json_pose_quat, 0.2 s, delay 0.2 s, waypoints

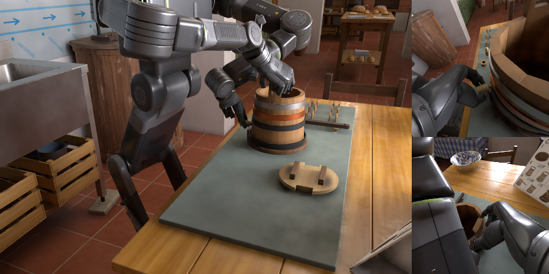R 344 106 1022, -38 48 -79, 89 41 -18, 38, tips 15 10 125, 15 83 126, 6 43 74, -10 40 66, -21 39 60. L 217 125 868, 28 25 -93, 65 -76 -1, 16, tips 16 -32 123, 23 -64 125, 6 -62 125, -10 -42 56, -22 -42 51. Base. Camera 858 -789 1315, -61 68 -41, 75 66 -2
{"right": {"position": [0.344, 0.106, 1.022], "rotation": [0.309, -0.534, -0.781, -0.095], "gripper": 0.038, "thumb": [0.015, 0.010, 0.125], "index": [0.015, 0.083, 0.126], "middle": [0.006, 0.043, 0.074], "ring": [-0.010, 0.040, 0.066], "little": [-0.021, 0.039, 0.060]}, "left": {"position": [0.217, 0.125, 0.868], "rotation": [0.068, -0.922, -0.339, -0.176], "gripper": 0.016, "thumb": [0.016, -0.032, 0.123], "index": [0.023, -0.064, 0.125], "middle": [0.006, -0.062, 0.125], "ring": [-0.010, -0.042, 0.056], "little": [-0.022, -0.042, 0.051]}, "base": [0.000, 0.000, 0.000]}

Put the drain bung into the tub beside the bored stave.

{"right": {"position": [0.345, 0.106, 1.021], "rotation": [0.308, -0.535, -0.781, -0.096], "gripper": 0.039, "thumb": [0.015, 0.009, 0.124], "middle": [0.006, 0.044, 0.074], "little": [-0.021, 0.039, 0.059]}, "left": {"position": [0.214, 0.136, 0.868], "rotation": [0.039, -0.964, -0.186, -0.184], "gripper": 0.000, "thumb": [0.016, -0.043, 0.120], "index": [0.023, -0.057, 0.124], "middle": [0.006, -0.057, 0.123], "ring": [-0.010, -0.043, 0.055], "little": [-0.021, -0.042, 0.051]}, "base": [0.000, 0.000, -0.001]}
